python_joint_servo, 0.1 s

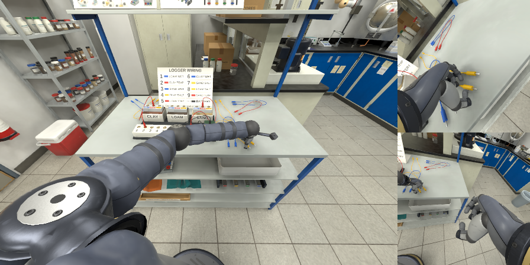R joints 54 64 -18 114 80 -90 43, 499 -300 300, 0 35 -94, 100 0 0, 15, tips 17 26 106, 17 68 108, 6 44 74, -9 40 66, -22 39 60. L joints 69 14 -79 61 36 -66 64, 709 80 8, 0 0 -100, -98 -17 0, 15, tips 17 -26 106, 18 -68 108, 7 -43 74, -10 -40 66, -21 -39 60. Torso joints 711. Base. Head 31 42. Camera 122 43 569, 64 38 -67, 52 -86 0
right.servo_j([0.936, 1.115, -0.322, 1.988, 1.398, -1.574, 0.754])
right.gripper.move(0.015)
right.move_thumb(0.017, 0.026, 0.106)
right.move_index(0.017, 0.068, 0.108)
right.move_middle(0.006, 0.044, 0.074)
right.move_ring(-0.009, 0.040, 0.066)
right.move_little(-0.022, 0.039, 0.060)
left.servo_j([1.199, 0.240, -1.371, 1.061, 0.625, -1.155, 1.124])
left.gripper.move(0.015)
left.move_thumb(0.017, -0.026, 0.106)
left.move_index(0.018, -0.068, 0.108)
left.move_middle(0.007, -0.043, 0.074)
left.move_ring(-0.010, -0.040, 0.066)
left.move_little(-0.021, -0.039, 0.060)
torso.move(0.711)
base.move(0.000, 0.000, 0.000)
head.move(0.542, 0.734)

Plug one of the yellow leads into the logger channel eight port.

right.move_thumb(0.017, 0.026, 0.107)
right.move_index(0.018, 0.068, 0.108)
right.move_middle(0.007, 0.044, 0.074)
right.move_ring(-0.009, 0.041, 0.065)
right.move_little(-0.021, 0.039, 0.060)
left.servo_j([1.186, 0.238, -1.373, 1.051, 0.615, -1.140, 1.128])
left.move_middle(0.007, -0.043, 0.075)
left.move_little(-0.021, -0.039, 0.059)
